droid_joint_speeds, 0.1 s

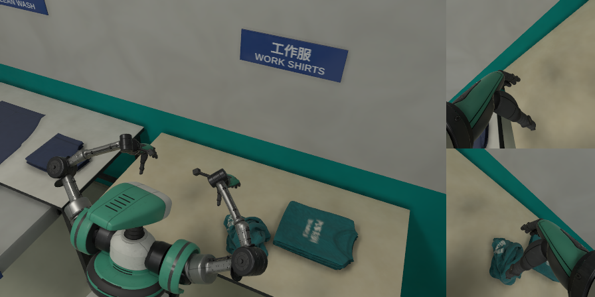R joints 15 121 41 121 111 -77 48, 438 -224 1112, 0 0 -100, 100 0 0, 96, tips 15 -12 123, 21 106 124, 4 106 125, -13 107 122, -28 104 102. L joints 147 56 -85 116 97 -97 61, 446 161 1124, 0 0 -100, -100 0 0, 96, tips 15 12 123, 21 -106 124, 4 -106 125, -13 -107 122, -28 -104 102. Torso joints 141. Base. Camera -613 -664 2336, 70 30 -65, 41 -91 2

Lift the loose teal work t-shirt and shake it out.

[0.13, -0.24, -0.15, -0.02, -0.17, -0.09, 0.02, 0.00, 0.000, 0.000, 0.000, 0.000, 0.000, 0.000, 0.000, 0.000, 0.000, 0.000, 0.000, 0.000, 0.000, 0.000, 0.000, 0.00, -0.01, 0.00, 0.00, 0.00, 0.00, 0.01, 0.00, 0.000, 0.000, 0.000, 0.000, 0.000, 0.000, 0.000, 0.000, 0.000, 0.000, 0.000, 0.000, 0.000, 0.000, 0.000, 0.000, 0.000, 0.000, 0.00]
